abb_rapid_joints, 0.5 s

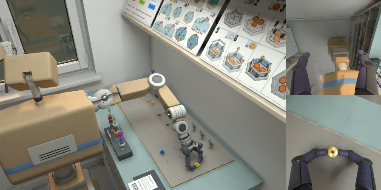R joints 144 86 59 97 41 -13 -23, -319 -633 9, -48 -19 -86, -37 93 0, 23, tips 0 -22 129, 0 18 129. L joints 157 -8 -144 77 -35 76 -88, 397 97 320, 0 0 -100, 0 -100 0, 126, tips 0 75 146, 0 -74 147. Torso joints 474. Base. Camera -953 -87 1001, 77 -32 -56, -42 -91 -5
T_ROB_R: MoveAbsJ [143.8,85.8,58.5,97.5,40.8,-12.9,-23.1], vmax, fine, tool0;
T_ROB_R: g_MoveTo 23.3;
T_ROB_R: Set_thumb [0.0,-21.7,128.8];
T_ROB_R: Set_index [0.0,18.2,129.1];
T_ROB_L: MoveAbsJ [156.6,-8.4,-143.9,76.8,-35.2,75.7,-88.2], vmax, fine, tool0;
T_ROB_L: g_MoveTo 126.1;
T_ROB_L: Set_thumb [0.0,74.6,146.0];
T_ROB_L: Set_index [0.0,-74.1,146.5];
Set_torso [474.0];
Set_base [0.0,0.0,0.0];

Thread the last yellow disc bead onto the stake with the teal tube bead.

T_ROB_R: MoveAbsJ [142.7,81.8,58.1,101.8,43.0,-13.0,-27.3], vmax, fine, tool0;
T_ROB_R: g_MoveTo 5.8;
T_ROB_R: Set_thumb [0.0,-12.6,125.7];
T_ROB_R: Set_index [0.0,6.7,125.2];
T_ROB_L: MoveAbsJ [156.5,-8.3,-144.0,76.8,-35.1,75.6,-88.3], vmax, fine, tool0;
